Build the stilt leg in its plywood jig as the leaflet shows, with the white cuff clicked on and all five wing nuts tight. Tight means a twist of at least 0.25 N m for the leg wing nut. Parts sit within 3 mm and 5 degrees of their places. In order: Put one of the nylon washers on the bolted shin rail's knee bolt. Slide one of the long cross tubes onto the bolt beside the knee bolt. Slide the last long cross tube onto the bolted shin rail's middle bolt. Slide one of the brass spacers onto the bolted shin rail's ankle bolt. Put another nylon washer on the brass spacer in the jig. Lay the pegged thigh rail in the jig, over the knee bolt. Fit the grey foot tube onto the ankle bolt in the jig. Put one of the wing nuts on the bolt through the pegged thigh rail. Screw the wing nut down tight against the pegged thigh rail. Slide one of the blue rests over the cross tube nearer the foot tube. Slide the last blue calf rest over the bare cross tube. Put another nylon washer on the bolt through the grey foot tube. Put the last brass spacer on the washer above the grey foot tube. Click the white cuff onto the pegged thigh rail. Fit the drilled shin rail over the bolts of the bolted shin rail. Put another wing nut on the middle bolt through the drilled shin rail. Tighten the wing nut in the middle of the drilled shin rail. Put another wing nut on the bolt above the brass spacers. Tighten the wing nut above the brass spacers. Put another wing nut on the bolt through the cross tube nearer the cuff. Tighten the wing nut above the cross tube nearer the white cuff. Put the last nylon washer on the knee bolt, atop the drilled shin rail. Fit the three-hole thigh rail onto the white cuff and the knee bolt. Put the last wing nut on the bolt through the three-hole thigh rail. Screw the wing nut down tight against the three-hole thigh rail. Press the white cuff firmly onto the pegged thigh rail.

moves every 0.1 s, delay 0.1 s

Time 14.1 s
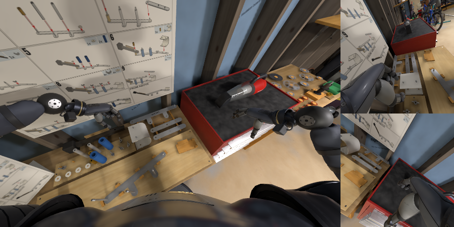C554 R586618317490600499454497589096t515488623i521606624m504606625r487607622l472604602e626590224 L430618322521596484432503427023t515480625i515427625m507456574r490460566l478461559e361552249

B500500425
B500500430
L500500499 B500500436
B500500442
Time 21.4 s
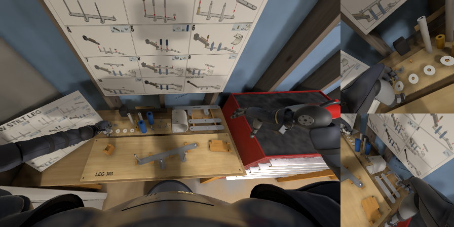C554 R585618317491600499454497589096t515488623i521606624m504606625r487607622l472604602e626590224 L395677341505600504511503401026t515481625i515425625m507456574r490460566l478461559e369577260

Li500505500
Lt500494500i500505500
Lt500495500i500505500
Lt500495500i500505500
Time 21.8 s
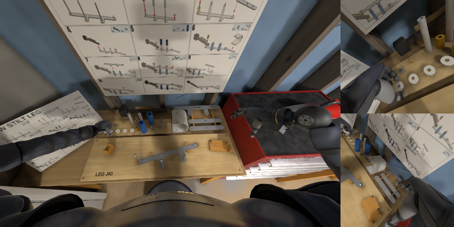C554 R585618317491600499454497589096t515488623i521606624m504606625r487607622l472604602e626590224 L395677341505600504511503401017t515475625i515430625m507456574r490460566l478461559e369577260

Lt500495500i500505500
Lt500497500i499500500
Lt500496499i500504499
Lt500492497i501509497m500500497r500500497l501499498
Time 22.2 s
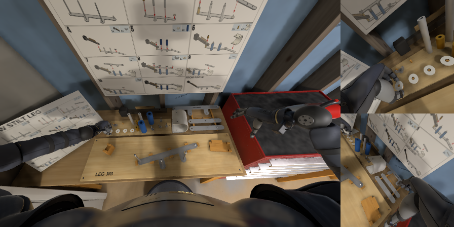C554 R585618317491600499454497589096t515488623i521606624m504606625r487607622l472604602e626590224 L395677341505600504511503401013t515472625i515432626m507456574r490460566l478461559e369577260

Lt501489497i502512497
L500498500t501489497m500500497r500500497l501499497
L502490499m500500497r500500497
L506481498m500500497r500500497l500500498
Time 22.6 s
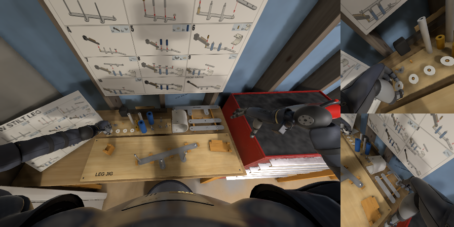C554 R585618317491600499454497589096t515488623i521606624m504606625r487607622l472604602e626590224 L396676341505600504512503401011t515471624i516434625m507456571r490460563l479460557e369577260

L519478493500501500500m500500497r500500497l500500498
L533480488
L543484485500501500500m500500497r500499497l500499498
L548489483e502504503
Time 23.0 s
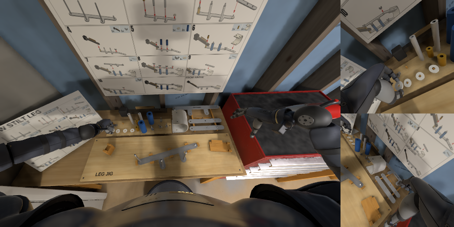C554 R585618317491600499454497589096t515488623i521606624m504606625r487607622l472604602e626590224 L406667338505600504511503401011t515471624i516434625m507456567r490460560l479460554e367574258

L550492482500501500500t502489497m500500497r500499498l500499498e505506509
L550494483e508512511
L551496483499502500500m500499498r499499498l500499498e510516512
L551496482e513518515
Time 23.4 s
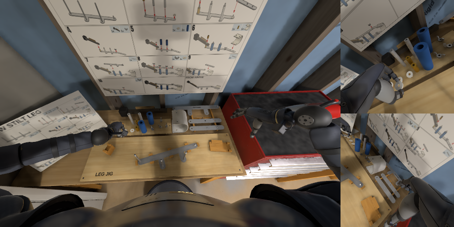C554 R585618317491600499454497589096t515488623i521606624m504606625r487607622l472604602e626590224 L427664330505600504509504401011t515471624i516434625m507456564r490458557l478459552e369577260

L550495483500501500500e516520517
L551495484500501500500e519522519
L552495486e523523522
L552496488500502500500e528524523
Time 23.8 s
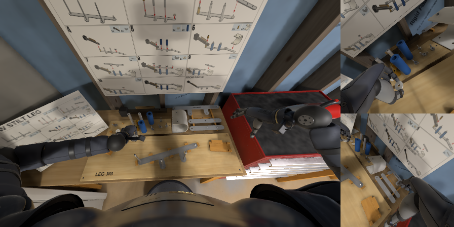C554 R585618317491600499454497589096t515488623i521606624m504606625r487607622l472604602e626590224 L449661323505600504508503400011t515471624i516434625m507455563r490458556l478458551e376585268

L552496489e532525523
L552495491e537525523
L553495494500501500500e541523524
L553495496500502500500e544521523
